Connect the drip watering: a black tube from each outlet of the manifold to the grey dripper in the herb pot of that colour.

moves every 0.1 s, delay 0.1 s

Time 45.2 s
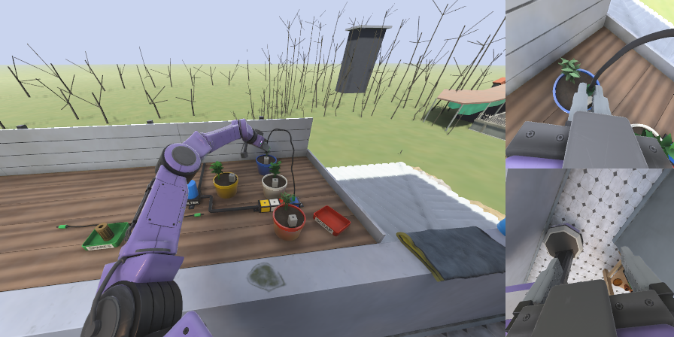C533 R637547226500600500575500434094e557516224 L515599447556565552569500427012e450559342 E541533

hold
hold
hold
hold
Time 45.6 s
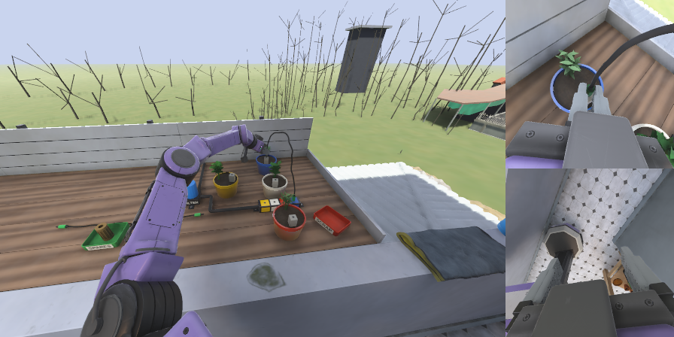C533 R637547226500600500575500434094e557516224 L515603447556565552569500427012e450560342 E541533

L500504500
L500508499
L501508499
hold
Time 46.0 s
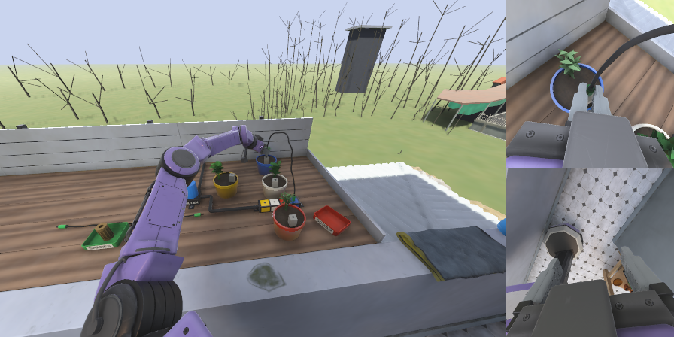C533 R637547226500600500575500434094e557516224 L515604447556565552569500427012e450560342 E541533

L500502500500499500500
L500502500
hold
hold
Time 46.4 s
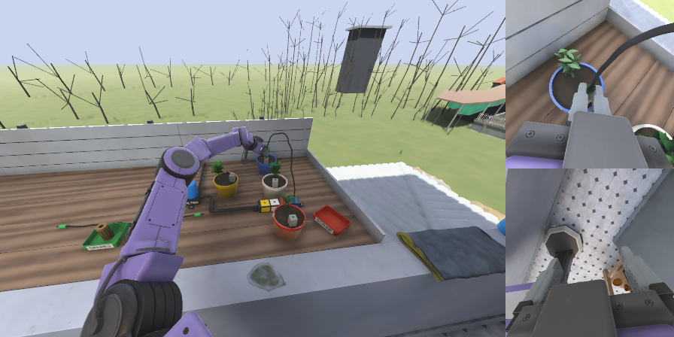C533 R637547226500600500575500434094e557516224 L515604447556564553569500428012e449560343 E541533

hold
L500507500
L500512500499500501500
L500517500
L501520500498500502500
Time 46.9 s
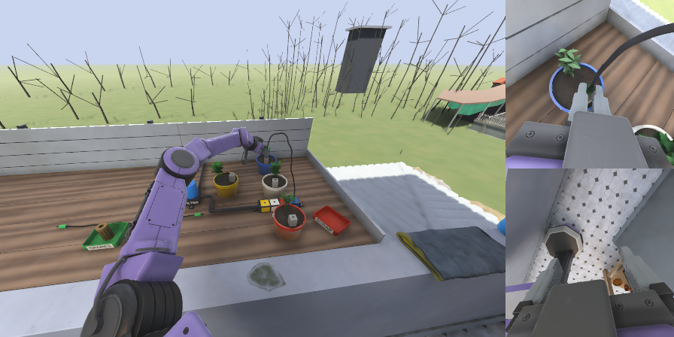C533 R637547227500600500575500434094e557516224 L515605448556563554569500428012e449561343 E541533

L500523500497501503500
L500523500496501503500
L500525500
L499525499
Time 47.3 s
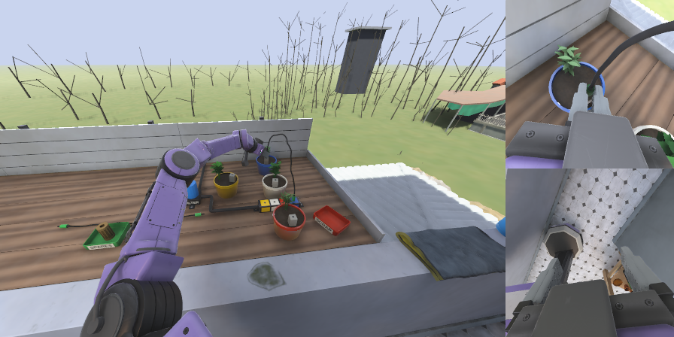C533 R637547227500600500575500434094e557516225 L516606448556563555569501428012e450562344 E541533

L499525499494500504500
L499524500
L500519500495501504500
L500513500496501503500
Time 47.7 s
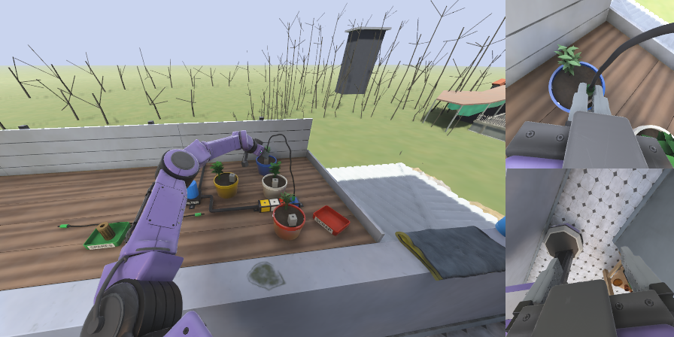C533 R637547227500600501575500434094e557516226 L515606449556562555570501428012e449562345 E541533

L500507500497501502500
L500503501497501501500
L500502500
hold
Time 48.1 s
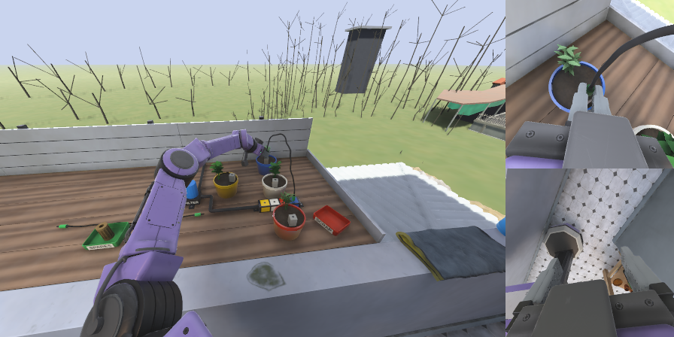C533 R637547226500600500575500434094e557516224 L515606447556563554569501428012e449561343 E541533

L501502500
hold
hold
hold
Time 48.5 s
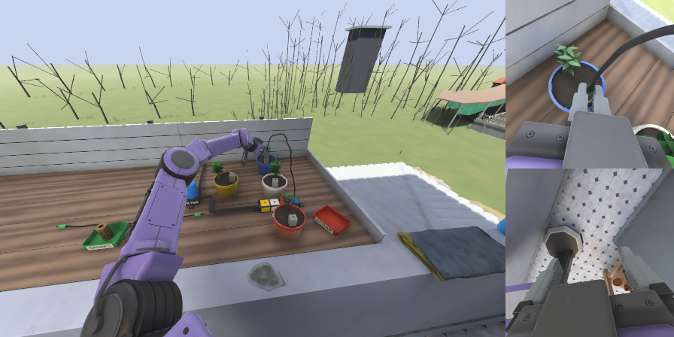C533 R637547226500600500575500434094e557516224 L515606447555564553569500428012e449561343 E541533

L500506500
L500511500498500501500
L500516500498500502500
L500521499497500503500
L499523499
L498524498
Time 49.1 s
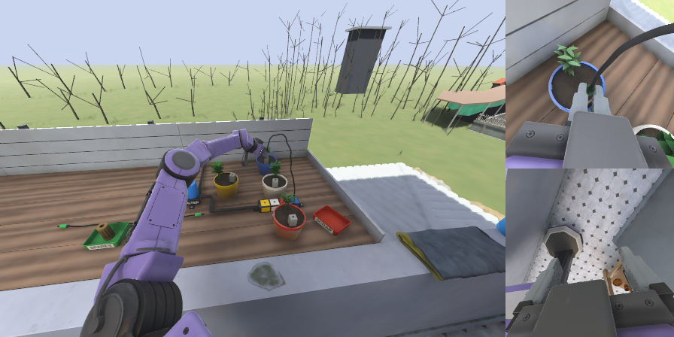C533 R637547227500600500575500434094e557516225 L515606448556563554569501428012e450562344 E541533

L499525499
L500525500
L501525502
L501526502
